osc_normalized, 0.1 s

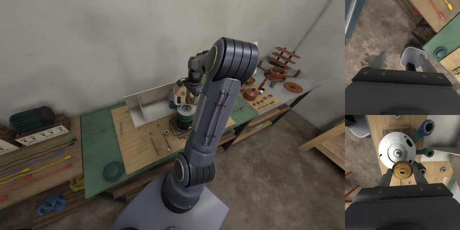R 320 -528 254, 0 0 -100, 95 -30 0, 58. L 436 400 324, 0 -1 -100, 26 -96 1, 92. Base. Head -46 52. Camera 24 -55 793, 43 -45 -78, -72 -69 0

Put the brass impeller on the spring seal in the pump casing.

[0.000, 0.080, 0.000, 0.004, 0.000, 0.038, 0.11, 0.000, 0.000, 0.000, 0.000, 0.000, 0.000, -0.67, 0.000, 0.000, 0.000, 0.000, 0.000]
